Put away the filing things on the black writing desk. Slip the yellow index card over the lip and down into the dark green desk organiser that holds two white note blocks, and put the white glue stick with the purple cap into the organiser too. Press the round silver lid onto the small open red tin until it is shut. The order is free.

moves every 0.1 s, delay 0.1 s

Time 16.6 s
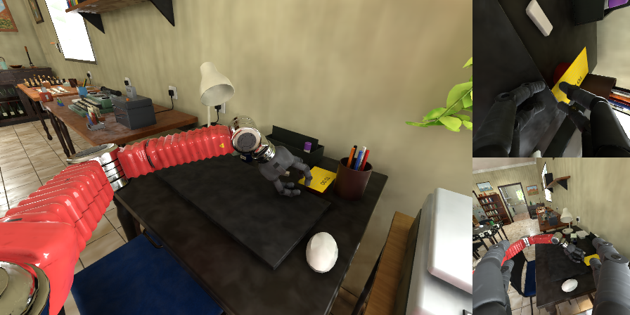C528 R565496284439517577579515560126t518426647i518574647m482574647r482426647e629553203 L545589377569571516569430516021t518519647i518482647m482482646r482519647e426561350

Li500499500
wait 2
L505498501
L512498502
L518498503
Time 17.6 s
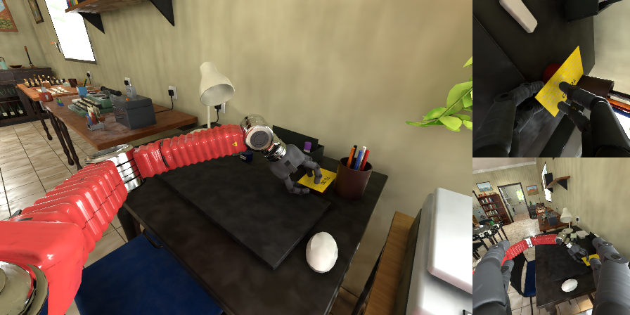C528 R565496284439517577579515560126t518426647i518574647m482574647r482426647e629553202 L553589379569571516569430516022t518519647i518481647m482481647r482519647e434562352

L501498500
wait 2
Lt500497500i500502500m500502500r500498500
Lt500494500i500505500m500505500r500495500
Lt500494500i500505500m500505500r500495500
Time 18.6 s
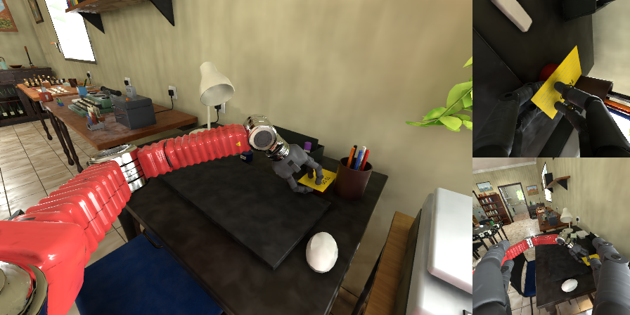C528 R565496284439517577579515560126t518426647i518574647m482574647r482426647e629553202 L555589379569571516569429516008t518511647i518487647m482487647r482512647e436563352

Lt500500499i500501499m500501499r500494499
Lt500494497i500507497m500507497r500494497
Lt500488495i500512494m500513494r500488494
Lt500486494i500517492m500519491r500484492
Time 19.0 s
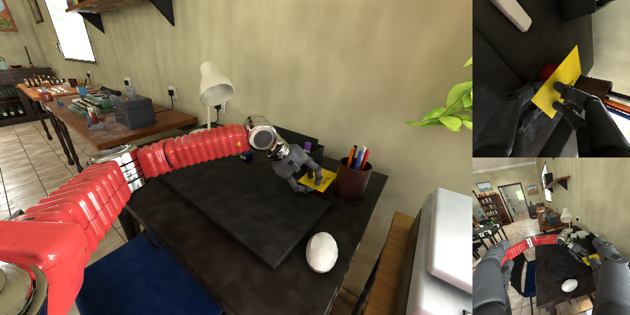C528 R565496284439517577579515560126t518426647i518574647m482574647r482426647e629553203 L555589379569571516569429516005t518510647i518489647m482488647r482510647e436563352

Lt500488495i500517492
hold
hold
L500490500
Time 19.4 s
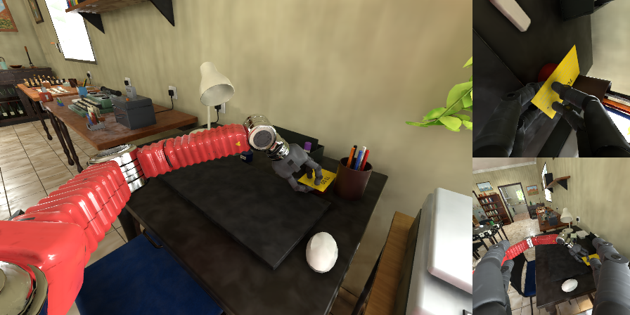C528 R565496284439517577579515560126t518426647i518574647m482574647r482426647e629553203 L555589379569570516569429516001t518507646i518490646m482490647r482509646e435563352

L501480500
L503473500
L505471501i500513494m500513494
L505465502
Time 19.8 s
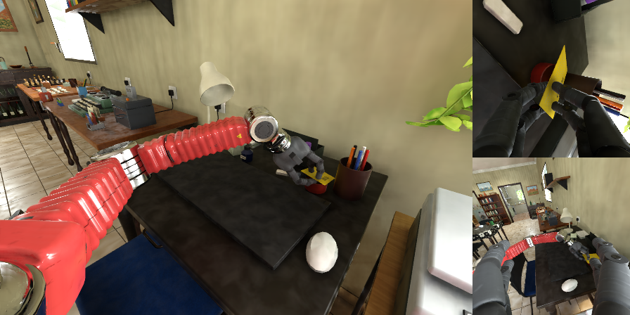C528 R565496284439517577579515560126t518426647i518574647m482574647r482426647e629553203 L556582379569571516569429516000t518507646i518493645m482493645r482508646e437560353

L504460505
L501454510500498502500i500510496m500510496r500485492
L497450518501494504500
L494450528502489508500e522466502
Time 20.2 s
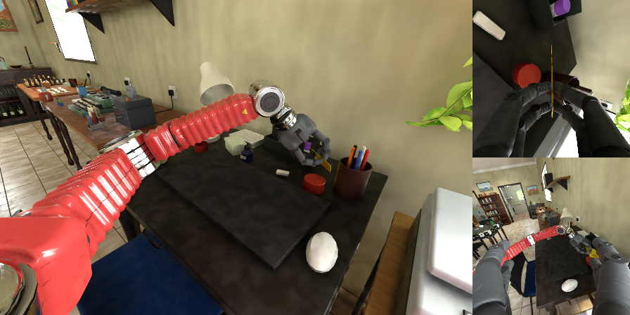C528 R565496284439517577579515560126t518426647i518574647m482574647r482426647e629553202 L557567382568572517570430517000t518507646i518494644m482494644r482508646e443554354

L492457537502484511500
L490466546503479514500
L489476551504476515500
L489486555506474515500
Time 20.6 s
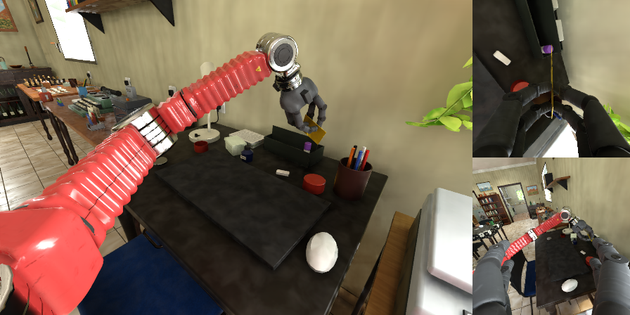C528 R565496284439517577579515560126t518426647i518574647m482574647r482426647e629553203 L554551395555578528573438528000t518507646i518493644m482494644r482508646e455540354

L488496556507474514500t500488494m500509496
L490508550507478512500
L491517544506482510500
L493523532505488507500
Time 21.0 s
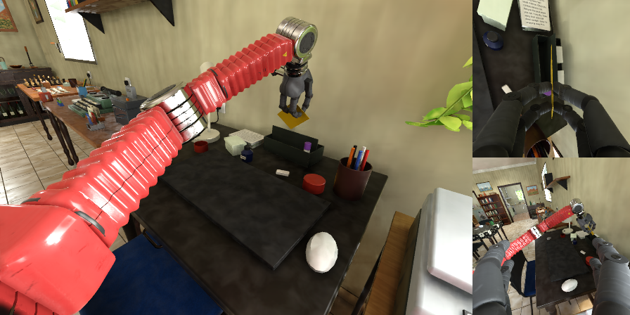C528 R565496284439517577579515560126t518426647i518574647m482574647r482426647e629553202 L549547418524584548571451550000t518507646i518493644m482494644r482508646e473530350

L496525522504494504500
L497522513i500509497r500484492
L499516507
L499508502
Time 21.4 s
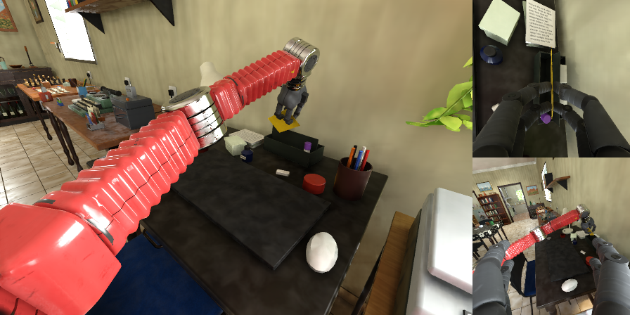C528 R565496284439517577579515560126t518426647i518574647m482574647r482426647e629553202 L546556431509583555567454558000t518507646i518493644m482494644r482508646e481532348

hold
hold
hold
L500499500
hold
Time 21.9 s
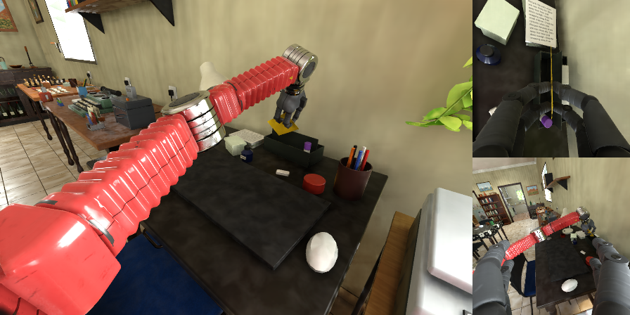C528 R565496284439517577579515560126t518426647i518574647m482574647r482426647e629553202 L546560432509583556567454558000t518506646i518493645m482494644r482507646e480534349

hold
hold
L502507501499499500500
L505516503
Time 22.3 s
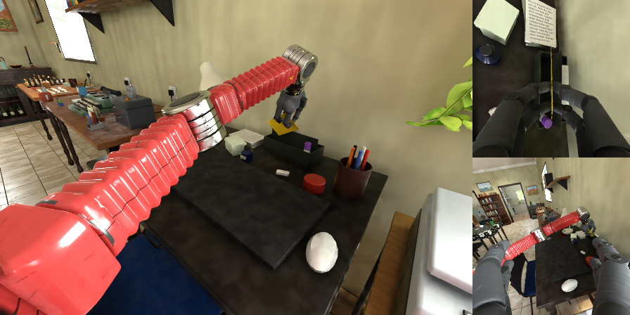C528 R565496284438517577579515560126t518426647i518574647m482574647r482426647e629553202 L546560432509583556567454558000t518506646i518493645m482494644r482507646e480534349

L506523503m500509497
L502523502
L500521500
L499517499
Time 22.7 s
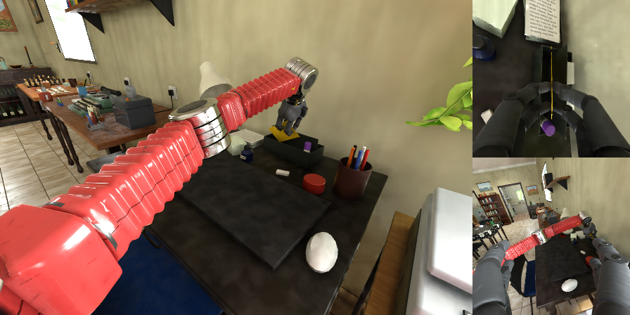C528 R565496284439517577579515560126t518426647i518574647m482574647r482426647e629553202 L548569433508583555567455559000t518506646i518493645m482494645r482507645e483538348

L499512499
L499508500
L500504500
L500501499
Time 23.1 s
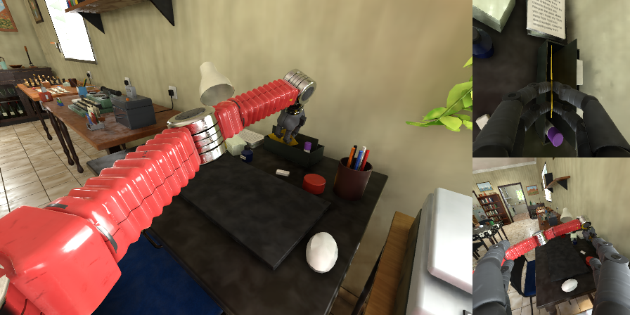C528 R565496284439517577579515560126t518426647i518574647m482574647r482426647e629553202 L548575434508583555567454559000t518506646i518493645m482493645r482507645e481541349

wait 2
Lt500491495i500507497m500507497r500488494
Lt500497498i500503499m500503499r500496498
Lt500501500i500499500m500499500r500501500
hold
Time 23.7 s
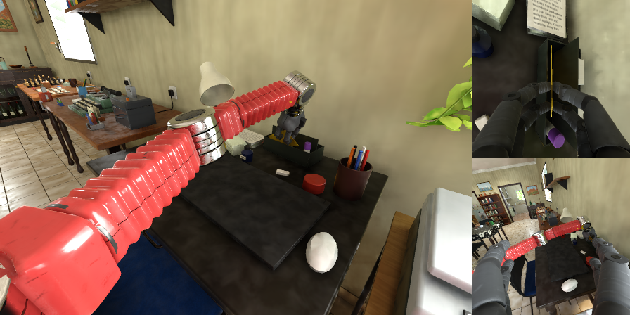C528 R565496284439517577579515560126t518426647i518574647m482574647r482426647e629553202 L548576433508583555567454559000t518507646i518492645m482493645r482508646e481541349

Li500499500m500499500
Lt500501500i500499500m500499500r500501500
Lt500503500i500497500m500497500r500503500
Lt500507500i500494500m500494500r500506500
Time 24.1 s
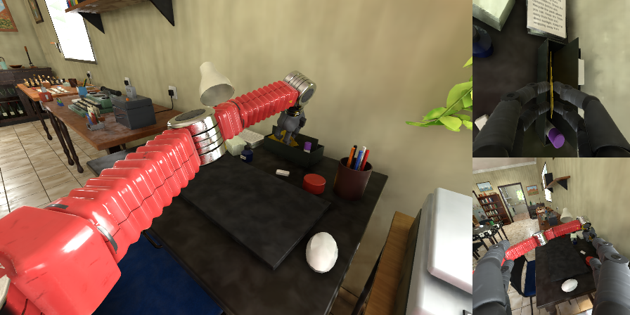C528 R565496284439517577579515560126t518426647i518574647m482574647r482426647e629553202 L548576433508583555567454559002t518509647i518490645m482491645r482509646e481541349

Li500495501m500494501
Lm500496501
Lr500501501
hold
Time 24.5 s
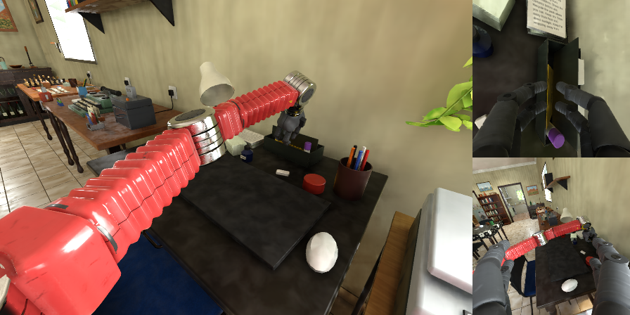C528 R565496284439517577579515560126t518426647i518574647m482574647r482426647e629553202 L548576433508583555567454559014t518515646i518485646m482485646r482515646e481541349

hold
L490491494t500504500i500496500m500496500r500504500
L479484489500500501500t500507500i500492500m500492500r500508500
L464479485500502502500t500510500i500490500m500489500r500511500
L454479482501505504500t500511500i500489500m500488500r500512500
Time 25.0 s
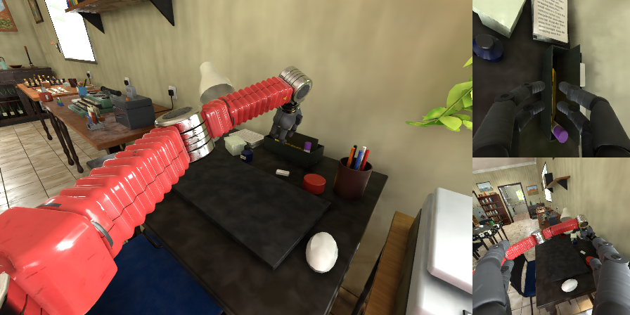C528 R565496284438517577579515560126t518426647i518574647m482574647r482426647e629553202 L544573431508583555567455559021t518519647i518482646m482482646r482518647e474541351

L444481482502507506500t500511500i500488500m500488500r500512500
L440486485502508507500t500508500i500491500m500491500r500509500
L437490487501509508500t500505500i500494500
L437494488501510509500
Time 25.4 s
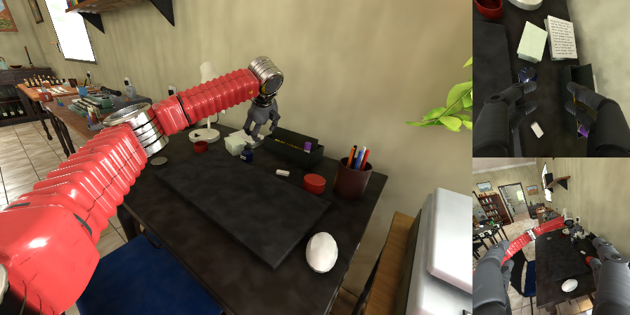C528 R565496284438517577579515560126t518426647i518574647m482574647r482426647e629553203 L520566424507582557577459549049t518533647i518468646m482468646r482532647e449541354

L436496490502510509500
L437498491502510509500
L436501493501510509500
L435503494501510509500
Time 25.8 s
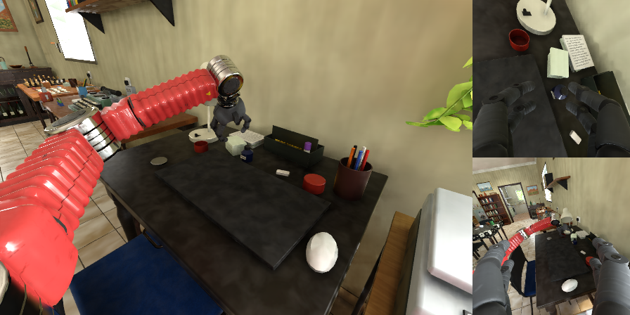C528 R565496284438517577579515560126t518426647i518574647m482574647r482426647e629553203 L493565420505580559588468536052t518534647i518466646m482466646r482534647e424542350

L436505496502510509500
L436506497502510510500
L438508498502509510500
L438512500502509510500
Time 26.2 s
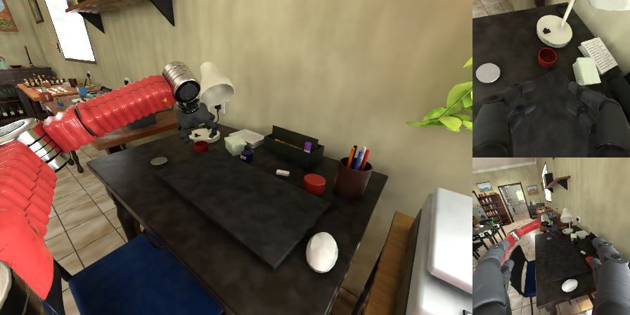C528 R565496284438517577579515560126t518426647i518574647m482574647r482426647e629553203 L466568419503579561596480521052t518534647i518466646m482466646r482534647e402545340

L440515503502510509500
L440518505501510509500
L446521508501508508500
L453525512502507508500e482504481
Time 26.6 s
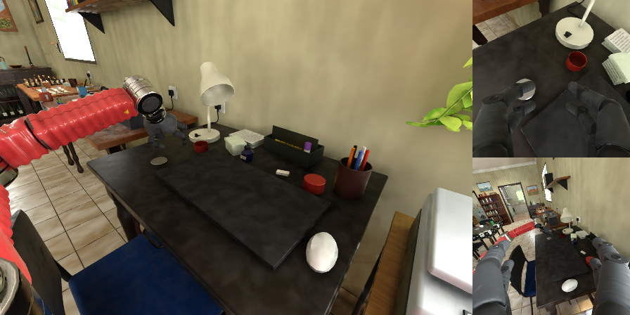C528 R565496284438517577579515560126t518426647i518574647m482574647r482426647e629553203 L441575421501578563600493507052t518534647i518466646m482466646r482534647e387546326

L466525515501505505500
L477523515501503503500
L486519512
L491513509
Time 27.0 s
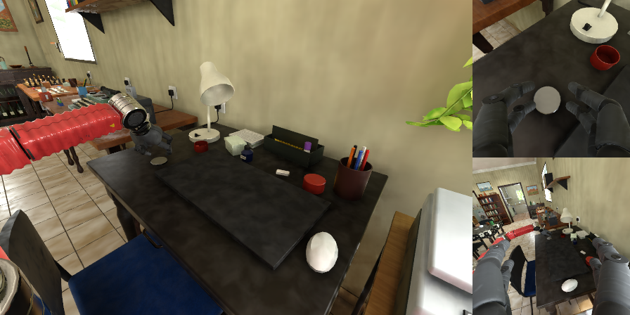C528 R565496284438517577579515560126t518426647i518574647m482574647r482426647e629553203 L428586427500577564600500500052t518534647i518466646m482466646r482534647e382547321

L496506505
hold
hold
hold
hold
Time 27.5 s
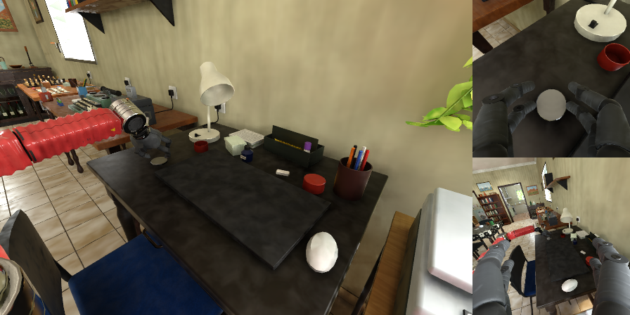C528 R565496284439517577579515560126t518426647i518574647m482574647r482426647e629553203 L426589429500577564600500500052t518534647i518466646m482466646r482534647e383547322

L500499500
L500502500
L500504501
L500504501
L500504501
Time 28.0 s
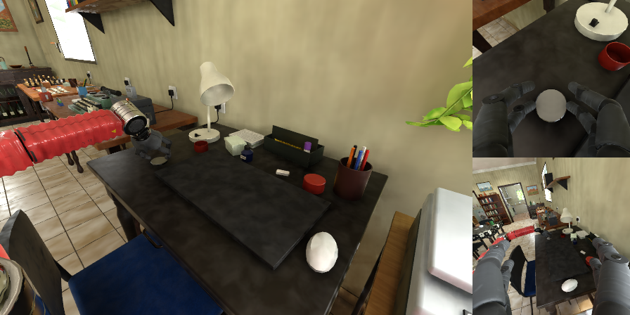C528 R565496284439517577579515560126t518426647i518574647m482574647r482426647e629553203 L426590429500577564600500500052t518534647i518466646m482466646r482534647e383547322

L500504501
L500504501
L500504500
L500505499
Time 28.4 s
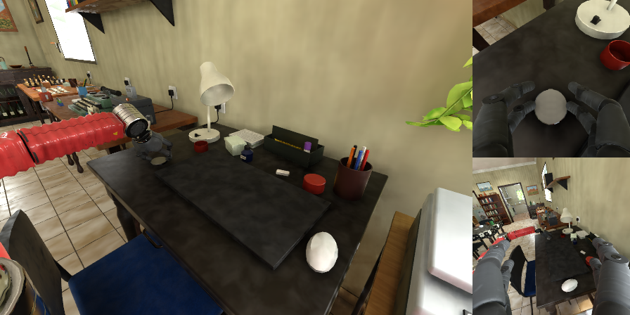C528 R565496284439517577579515560126t518426647i518574647m482574647r482426647e629553203 L427592430500576564600500500052t518534647i518466646m482466646r482534647e383547322

L499498500m500500501
Lr500501500
hold
L500499499
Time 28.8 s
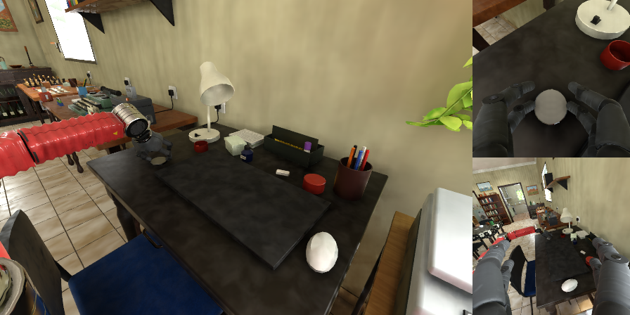C528 R565496284439517577579515560126t518426647i518574647m482574647r482426647e629553203 L426592430500577564600500500052t518534647i518466646m482466647r482534647e383547322

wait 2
Lt500497500i500503500
L499501499t500495500i500505500
Lt500495500
Lt500499500i500501500m500502499r500499500
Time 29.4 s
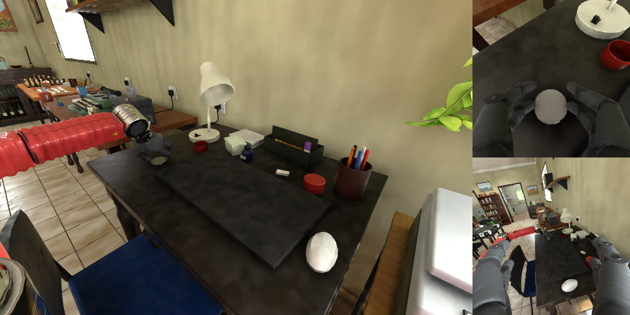C528 R565496284439517577579515560126t518426647i518574647m482574647r482426647e629553203 L426592430500576564600500500045t518531647i518469646m482465647r482534646e383547322

L500500500t500497499i500505499m500508498r500493499
Lt500496498i500507498m500510498r500490498
Lt500495499i500508499m500511499r500489499
Lt500495500i500507499m500512499r500489499
Lt500495499i500506499m500512498r500489498
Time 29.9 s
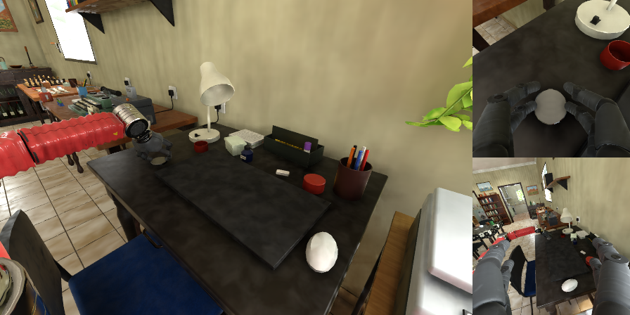C528 R565496284438517577579515560126t518426647i518574647m482574647r482426647e629553203 L427592430500576565600500500035t518526645i518475645m482468646r482531646e383547322

Lt500496499i500505498m500514497r500488497
L499500500t500505501i500493502m500505500r500496500
L500495500t500506502
L502488501500502499500m500506500r500495501
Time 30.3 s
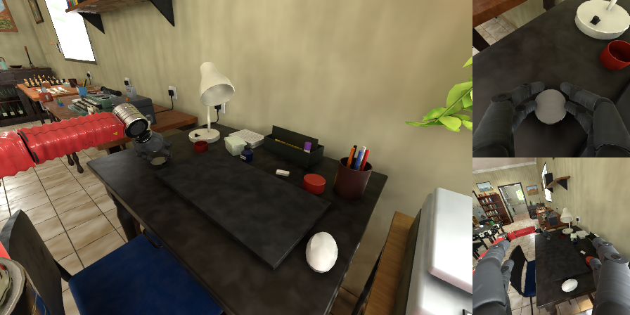C528 R565496284438517577579515560126t518426647i518574647m482574647r482426647e629553203 L427592430500577564600500500026t518522645i518481644m482469647r482531646e383547322

L510480503500506499500m500507500r500494500
L518478506499510500500m500507499
L527482509499514500500m500507499r500493499
L533487512500516500500m500508498r500492498
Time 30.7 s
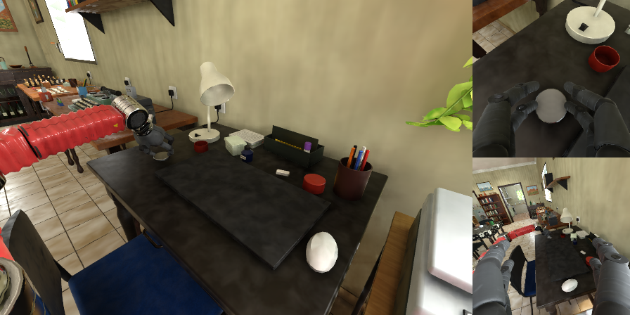C528 R565495284439517577579515560126t518426647i518574647m482574647r482426647e629553203 L431586431505577563600500493038t518527647i518473647m482470648r482531648e385547324

L537491512501516500500
L537494512501514500500m500509498r500491498
L534496511501511500500r500490498
L528497509501508499500m500510497
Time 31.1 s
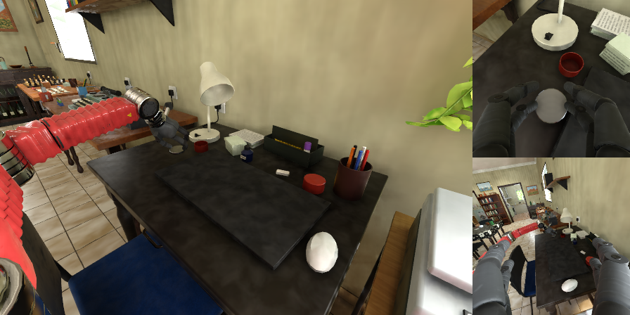C528 R565496284439517577579515560126t518426647i518574647m482574647r482426647e629553203 L446582436519577561596500470038t518527647i518473647m482470648r482531648e392547331

L521498506500505499500r500489497
L515498504m500511497
L508498502m500512497r500488497
L502498500501500500500r500487497
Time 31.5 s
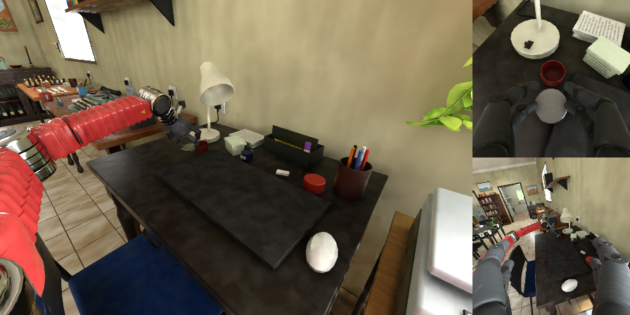C528 R565496284439517577579515560126t518426647i518574647m482574647r482426647e629553203 L456582439524577559593499463038t518527647i518473647m482469647r482531647e398547336

Lm500513496r500487496
Lm500514496r500486496
hold
Lm500515496r500485496
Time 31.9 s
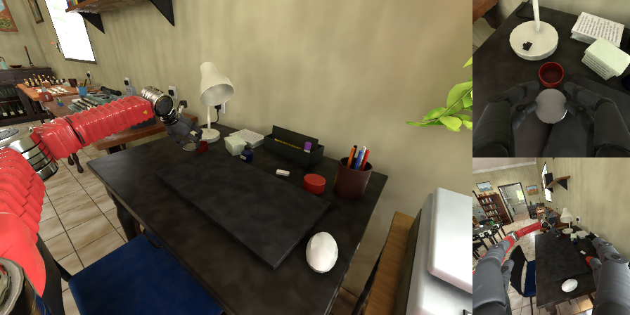C528 R565496284439517577579515560126t518426647i518574647m482574647r482426647e629553203 L457582440524577560593500463038t518527647i518473647m482469647r482531647e398547336

Lm500516496
Lr500484496
L500498501m500517496r500483495
L503499509
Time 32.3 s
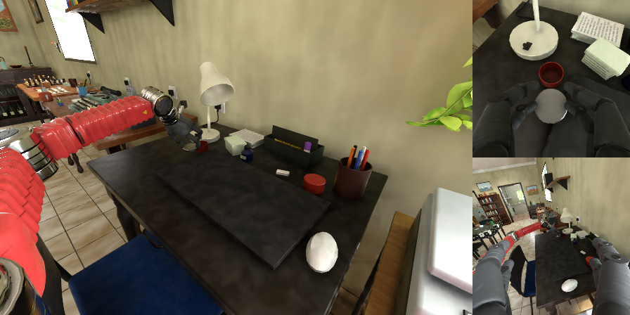C528 R565496284439517577579515560126t518426647i518574647m482574647r482426647e629553203 L457582440524577560593499463038t518527647i518473647m482469647r482531647e398547336

L507499517m500518495r500482495
L509499522m500519495r500482495
L509498524r500481495
L509498523m500520494r500481494e525496515
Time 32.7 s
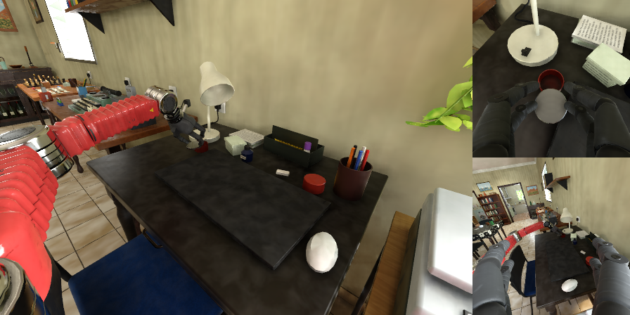C528 R565496284439517577579515560126t518426647i518574647m482574647r482426647e629553203 L459582445525577559593499463038t518527647i518473647m482469647r482530647e404548341

L509499522m500521494r500480494
L507499517
L504500511m500522494r500479494
L501500506
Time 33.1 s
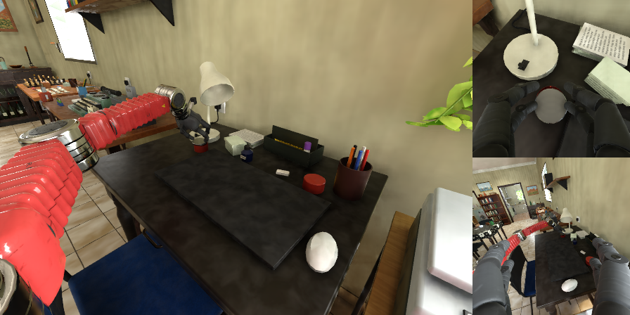C528 R565496284439517577579515560126t518426647i518574647m482574647r482426647e629553202 L463582455525577559593499463038t518527647i518473647m482469647r482530647e414547346

L500501502500500501500m500523493r500478493
L500502500m500524493r500477493
L500503499
L499503499m500525493r500476493
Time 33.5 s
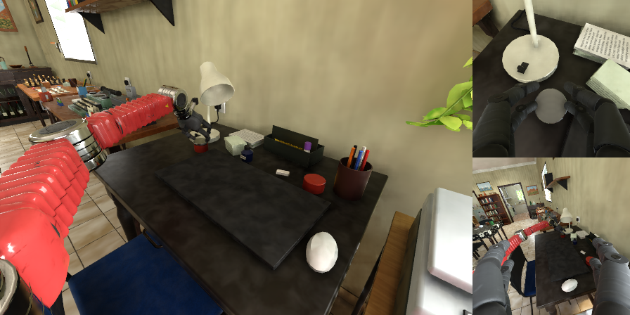C528 R565496284439517577579515560126t518426647i518574647m482574647r482426647e629553203 L464583457524577559593500462038t518527647i518473647m482469647r482530647e417547347

L499503499m500526492r500476492
L499504499r500475492
L499506499500500500500m500527492
Lr500474492
